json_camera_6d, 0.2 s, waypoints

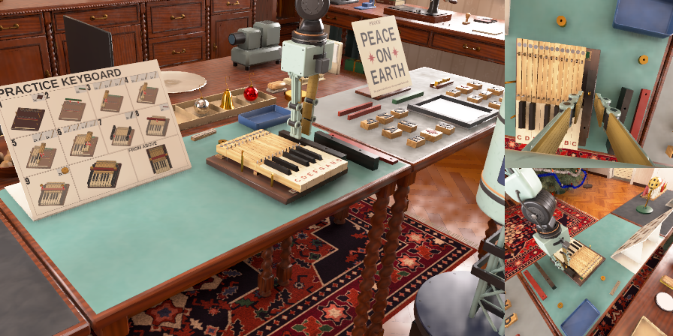R 136 -112 1402, -4 89 45, 71 -29 64, 30. Base. Camera 624, 3 -89 -45
{"arm": {"position": [0.136, -0.112, 1.402], "rotation": [-0.701, -0.346, 0.623, 0.712, -0.292, 0.639], "gripper": 0.030}, "base": [0.000, 0.000, 0.000]}

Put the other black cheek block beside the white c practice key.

{"arm": {"position": [0.158, -0.146, 1.395], "rotation": [-0.689, -0.345, 0.637, 0.724, -0.291, 0.625], "gripper": 0.030}, "base": [0.000, 0.000, 0.000]}
